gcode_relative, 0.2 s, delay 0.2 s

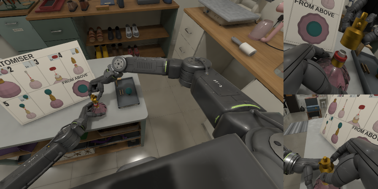R 467 111 124, -58 41 -70, 57 82 0, 13, tips 13 22 104, 13 57 105, 6 38 53, -9 35 47, -18 35 43. L 459 115 35, 33 -82 -47, -93 -38 0, 67, tips 14 2 104, 18 -76 106, 4 -80 105, -10 -79 102, -23 -75 92. Base. Camera 122 -19 568, 55 -16 -82, -28 -96 0

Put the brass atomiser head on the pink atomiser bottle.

T1 G91 G1 X0.5 Y-0.3 Z0.2 A0.0 B0.0 C0.0 S0.2
T2 G91 G1 X0.0 Y0.0 Z0.0 A0.0 B0.0 C0.0 S52.5
